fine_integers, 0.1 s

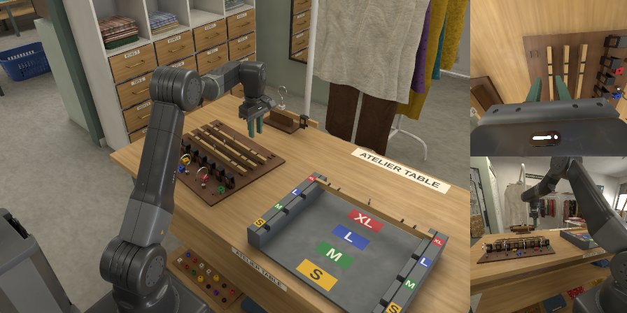R 688 119 125, 0 -1 -100, -99 14 0, 28. Base. Camera -177 -564 834, 59 54 -59, 65 -76 -5
68810,11930,12499,20567,-23692,64,2797,0,0,0

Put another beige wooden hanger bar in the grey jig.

69419,16948,12432,20454,-23781,0,2797,1,0,0
